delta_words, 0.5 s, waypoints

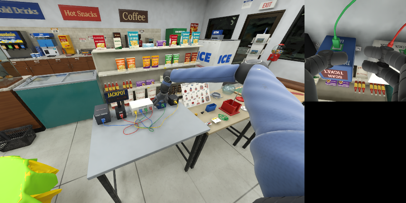R 73 579 837, -10 90 42, -93 7 -37, 26, tips 0 -25 158, 15 24 160, -15 24 160. Base. Head -14 33. Camera 686, 0 55 83, 100 0 0

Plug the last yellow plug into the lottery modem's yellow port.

R left 114 down 11 near 39 tipnear 23 tipright 3 open 1t500499500i500500500m500500500 B500500500
